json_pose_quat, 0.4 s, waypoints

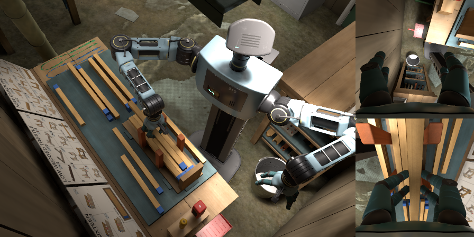R 371 -166 233, 0 0 -100, 97 -22 0, 19, tips 19 -17 131, 19 18 131, -19 17 131, -19 -17 131. L 332 381 372, 0 0 -100, -5 -100 0, 112, tips 19 66 131, 19 -66 131, -19 -66 131, -19 66 131. Base. Camera 821 243 1414, -42 -27 -87, -61 79 5
{"right": {"position": [0.371, -0.166, 0.233], "rotation": [0.000, 0.782, 0.624, 0.001], "gripper": 0.019, "thumb": [0.019, -0.017, 0.131], "index": [0.019, 0.018, 0.131], "middle": [-0.019, 0.017, 0.131], "ring": [-0.019, -0.017, 0.131]}, "left": {"position": [0.332, 0.381, 0.372], "rotation": [0.001, -1.000, 0.026, 0.000], "gripper": 0.112, "thumb": [0.019, 0.066, 0.131], "index": [0.019, -0.066, 0.131], "middle": [-0.019, -0.066, 0.131], "ring": [-0.019, 0.066, 0.131]}, "base": [0.000, 0.000, 0.000]}

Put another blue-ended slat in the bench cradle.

{"right": {"position": [0.378, -0.166, 0.174], "rotation": [0.000, 0.779, 0.627, 0.000], "gripper": 0.004, "thumb": [0.019, -0.006, 0.128], "index": [0.019, 0.002, 0.124], "middle": [-0.019, 0.001, 0.125], "ring": [-0.019, -0.002, 0.125]}}
